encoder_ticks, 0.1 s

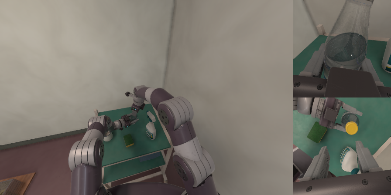R joints -28 39 -8 82 3 49 137, 539 77 1103, 25 19 -95, 91 -37 17, 54. L joints 11 55 37 62 -68 -68 5, 635 105 933, 63 -75 -18, -76 -55 -34, 61. Torso joints 727. Camera 31 2 1617, 80 0 -61, 0 -100 0
1729,2497,1954,2980,2088,2603,3607,54,2172,2672,2468,2748,1271,1277,2101,61,727

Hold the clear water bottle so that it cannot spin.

1715,2542,1953,2931,2059,2586,3613,54,2188,2667,2474,2757,1257,1262,2092,56,728
